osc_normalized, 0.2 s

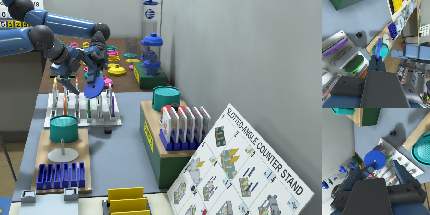R 478 -156 188, 55 43 -72, -57 -43 -70, 94. L 511 -83 156, -18 -75 -63, -60 -43 68, 7. Base. Camera 463 -1539 630, 19 91 -37, 98 -19 5

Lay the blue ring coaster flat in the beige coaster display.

[0.061, 0.053, -0.065, 0.005, -0.017, 0.010, -1.00, -0.034, -0.071, 0.028, -0.024, 0.035, 0.036, 1.00, 0.000, 0.000, 0.000]
